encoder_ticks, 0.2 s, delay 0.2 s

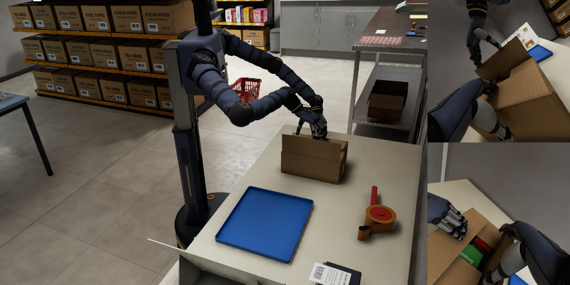R joints 63 48 -82 112 30 -75 80, 546 -184 983, 5 1 -100, 99 -14 5, 96, tips 15 -12 123, 21 105 124, 4 106 125, -13 107 122, -28 103 103. L joints 60 16 -94 49 -24 42 76, 570 -43 874, 3 -47 -88, -6 88 -47, 96, tips 15 12 123, 21 -105 124, 4 -107 125, -13 -107 122, -28 -104 102. Torso joints 809. Base. Camera 503 -1657 1786, -24 84 -49, 97 22 -9
2761,2590,1116,3328,2384,1196,2955,96,15,-12,123,21,105,124,4,106,125,-13,107,122,-28,103,103,2730,2226,978,2609,1779,2531,2914,96,15,12,123,21,-105,124,4,-107,125,-13,-107,122,-28,-104,102,809,0,0,2048

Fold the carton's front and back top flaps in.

2745,2819,1108,3413,2422,1526,2727,96,15,-12,123,21,105,124,4,106,125,-13,107,122,-28,105,102,2731,2223,973,2603,1776,2530,2917,96,15,12,123,20,-97,127,4,-105,126,-13,-107,122,-28,-104,103,809,0,0,2048
